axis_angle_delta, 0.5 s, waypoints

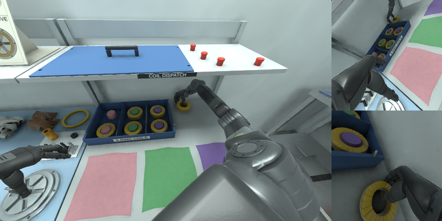R 537 -518 24, 0 0 -100, 96 28 0, 26, tips 15 26 125, 21 66 126, 4 68 125, -12 68 122, -27 70 109. L 370 183 204, 0 0 -100, -53 85 0, 96, tips 15 12 123, 21 -106 124, 4 -106 125, -13 -107 122, -28 -104 102. Base. Head -35 44. Camera 77 -49 591, 56 -42 -71, -58 -82 2

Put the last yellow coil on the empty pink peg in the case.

right position: 0.0 0.0 0.0; gripper: 0.1; thumb: 0.5 4.2 -1.9; index: -0.1 -2.7 -0.9; middle: 0.1 -1.5 -0.5; ring: 0.0 -1.1 0.0; little: 0.0 -1.1 0.0
left position: 0.0 0.0 0.0
base: 0.0 0.0 0.0
